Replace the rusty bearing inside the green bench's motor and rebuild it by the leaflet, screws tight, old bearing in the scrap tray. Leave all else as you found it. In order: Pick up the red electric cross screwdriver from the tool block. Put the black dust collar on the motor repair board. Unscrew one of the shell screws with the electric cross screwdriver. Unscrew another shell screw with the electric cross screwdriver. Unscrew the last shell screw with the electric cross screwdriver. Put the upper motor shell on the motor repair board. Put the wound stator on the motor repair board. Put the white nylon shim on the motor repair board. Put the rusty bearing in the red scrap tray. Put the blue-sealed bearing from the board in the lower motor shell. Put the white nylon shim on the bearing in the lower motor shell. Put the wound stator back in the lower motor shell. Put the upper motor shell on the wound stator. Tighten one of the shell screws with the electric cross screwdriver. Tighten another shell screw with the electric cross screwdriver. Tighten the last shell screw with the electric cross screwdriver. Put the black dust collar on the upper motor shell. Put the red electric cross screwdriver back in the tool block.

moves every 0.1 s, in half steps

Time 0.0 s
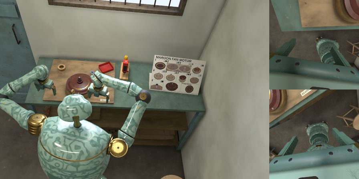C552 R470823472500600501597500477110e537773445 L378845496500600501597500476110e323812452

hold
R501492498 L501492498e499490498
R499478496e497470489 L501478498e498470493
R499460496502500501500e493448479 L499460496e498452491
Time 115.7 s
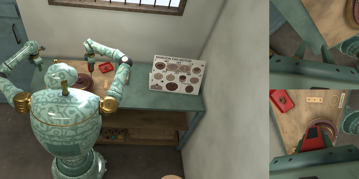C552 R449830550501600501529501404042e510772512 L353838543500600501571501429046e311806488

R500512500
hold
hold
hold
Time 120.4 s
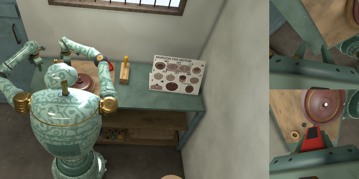C552 R407829550500600502520502402042e470774513 L353838543500600501571501429046e311806488

hold
hold
R500514500
hold
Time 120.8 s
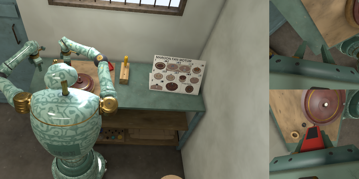C552 R407829550500600502520502402042e470774513 L353838543500600501571501429046e311806488

hold
R498514499
hold
hold
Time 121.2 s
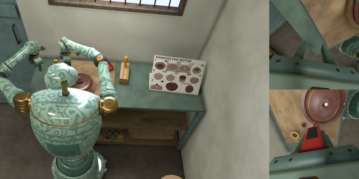C552 R407829550500600502520502402042e470774513 L353838543500600501571501429046e311806488

R500514500
hold
hold
hold
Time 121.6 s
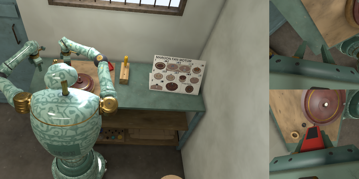C552 R407830550500600502520502402042e470774513 L353838543500600501571501429046e311806488

hold
hold
R501512498
hold
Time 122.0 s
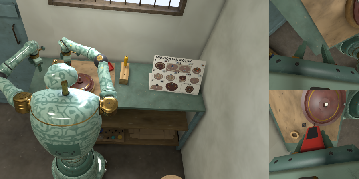C552 R407830549500600502520502402042e470774513 L353838543500600501571501429046e311806488

R500512500
hold
hold
hold
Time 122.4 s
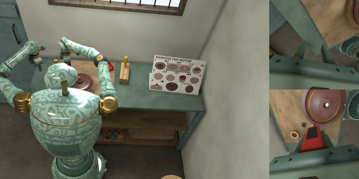C552 R407830550500600502522502402042e470774513 L353838543500600501571501429046e311806488

hold
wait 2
R499514497
hold
hold
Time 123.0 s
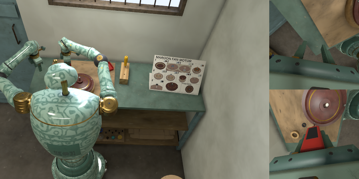C552 R408830550500600502521502402042e470774513 L353838543500600501571501429046e311806488

R498506499497496501500
R498496499497490501500 L505502503
R499476497 L526520515
R501456494 L552538526
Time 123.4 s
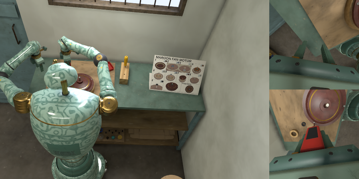C552 R407827549500600501526501403042e470773513 L357841546500600501571500429046e312807490

R513450480500502500500 L570552534
R527458460500504500500 L581558540e571548546
R539474437500508500500 L583562544e579554544
R551488421500510500500 L583564544e583550537
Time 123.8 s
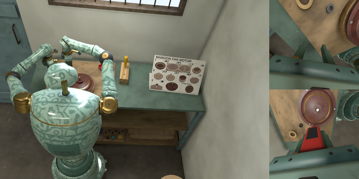C552 R413821540500600502521502402042e478767513 L374853554500600500571500429046e327816499

R556494412498510499500 L583564544e587544532
R555498409498508499500e574502502 L584562542e592538528
R557504410498508499500 L584562542
R553510417498510499500 L581562543
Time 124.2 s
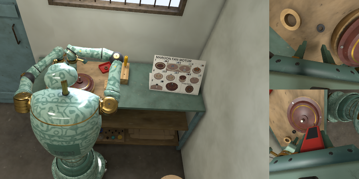C552 R424821521499600502515502401042e495767513 L391867563500600500571500429046e346823505

R539520437498508499500 L567558535
R522528460498506499500 L548550524
R509522480 L524532514
hold
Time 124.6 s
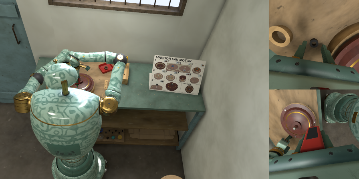C552 R429826514500600501511501401042e500770513 L400875568500600500571500429046e360826507

hold
hold
R501506498 L501510498
R501514498 L500520500
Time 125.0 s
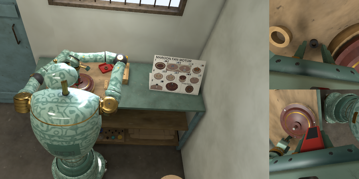C552 R429827514500600502512501401042e501770513 L400877568500600501571501429046e360826506

R501514498 L500524500
R501512498 L500520500
R501510498 L499512497
R501510498500500500500 L499504497500500500460
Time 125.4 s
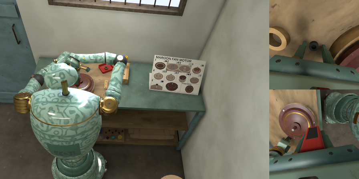C552 R429829513500600501511501401042e501772514 L400880568500600501571501429046e361828506

R501512498 L500500500500498500460
R500514500 L500500500500498500465
R500514500
hold
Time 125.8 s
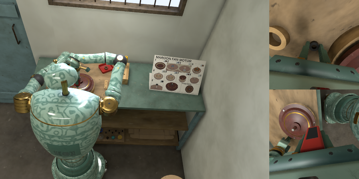C552 R429829513500600501511501401042e501772514 L400880568500600501571501430029e361828506

hold
hold
hold
R500514500
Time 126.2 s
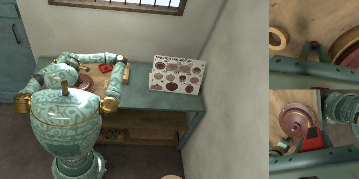C552 R429830513500600501511501401042e500772514 L400880568500600501571501430029e361828506

hold
hold
R501514498
hold
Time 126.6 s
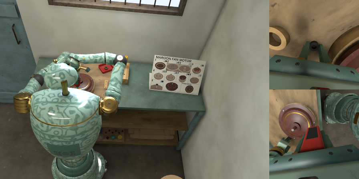C552 R429830513500600502511502401042e500772514 L400880568500600501571501430029e361828506

hold
R500514500
hold
hold
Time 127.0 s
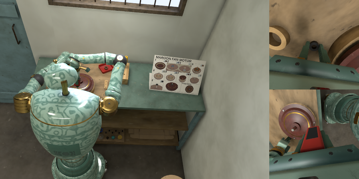C552 R429830513500600501511501401042e500772514 L400880568500600501571501430029e361828506

hold
hold
hold
hold
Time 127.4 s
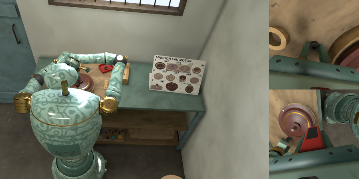C552 R429830513500600501511501401042e500772514 L400880568500600501571501430029e361828506

R501514498
hold
hold
R500512500
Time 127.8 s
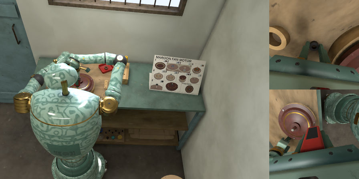C552 R429830513500600502512502401042e500772514 L400880568500600501571501430029e361828506

hold
hold
hold
hold
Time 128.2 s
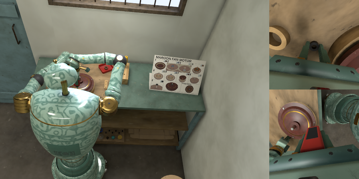C552 R428830513500600502514502401042e500772514 L400880568500600501571501430029e361828506

L501500503
hold
hold
hold
R504504497499498497500
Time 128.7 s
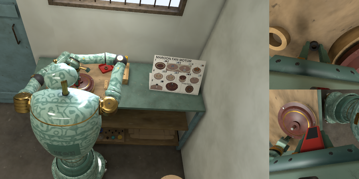C552 R428830513499600502513502401042e501773514 L400880568500600501571501430029e361828506

R504496497499492497500
R504476497
R507456499 L500494500
R520452513499514497500 L501468498
